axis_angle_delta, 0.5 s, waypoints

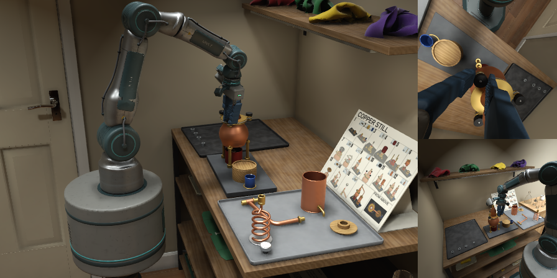R 462 133 227, -5 17 -98, -26 95 18, 25. Base. Camera -52 -1567 825, 23 90 -36, 97 -26 -2

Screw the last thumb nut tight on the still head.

position: 1.4 -0.4 0.1; rotation: 0.00 0.00 -1.00 64.2; gripper: 1.5
base: 0.0 0.0 0.0
